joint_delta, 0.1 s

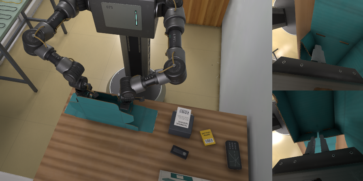R joints 95 19 -114 98 -65 2 80, 518 -142 75, 0 4 -100, 100 -2 0, 18. L joints 83 14 -101 88 -70 5 73, 493 67 41, -14 -17 -97, 99 -2 -14, 0. Torso joints 702. Base. Camera 1083 312 1239, -50 -14 -85, -20 98 -5

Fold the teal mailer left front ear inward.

R496500498496502499496501 L508471479500511545536500 B500500500
